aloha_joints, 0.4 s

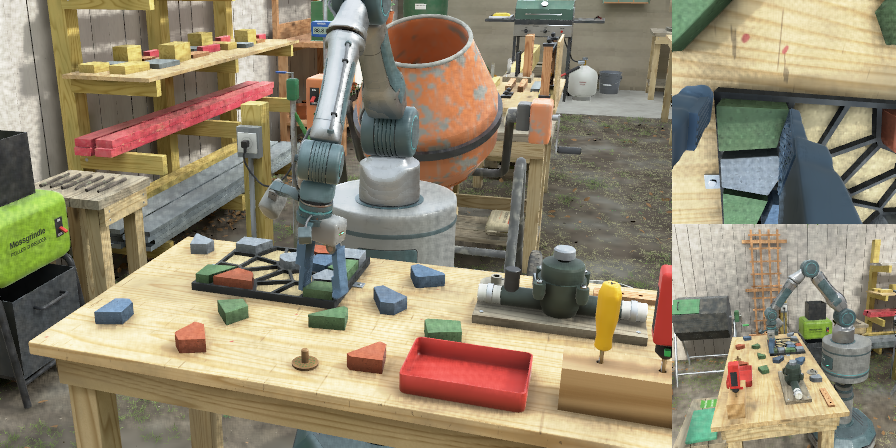R joints 13 32 111 -12 38 -160, 513 -144 38, -5 -13 -99, -39 -91 13, 63. Torso joints 132. Base. Camera 1851 46 625, -94 -9 -33, -10 100 -1
[0.225, 0.558, 1.942, -0.215, 0.670, -2.789, 0.70, 0.132, 0.000, 0.000, 0.000]

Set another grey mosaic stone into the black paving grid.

[0.182, 0.479, 1.958, -0.214, 0.739, -2.773, 0.64, 0.132, 0.000, 0.000, 0.000]
